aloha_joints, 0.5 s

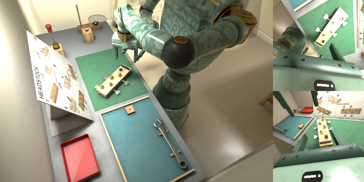R joints 4 38 -57 142 -11 -61 -115, 337 -53 126, 80 49 -34, 52 -85 0, 80. L joints 99 17 -97 105 124 -101 -9, 396 20 185, 0 1 -100, 79 -61 0, 80. Torso joints 401. Base. Camera 642 603 751, -29 -54 -79, -90 42 5
[1.731, 0.291, -1.691, 1.825, 2.170, -1.763, -0.159, 0.73, 0.062, 0.669, -0.997, 2.472, -0.184, -1.066, -2.013, 0.73, 0.401, 0.000, 0.000, 0.000]

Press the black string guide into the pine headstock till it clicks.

[1.732, 0.286, -1.727, 1.810, 2.152, -1.715, -0.193, 0.73, 0.098, 0.691, -1.042, 2.443, -0.212, -1.059, -1.951, 0.73, 0.418, 0.000, 0.000, 0.000]
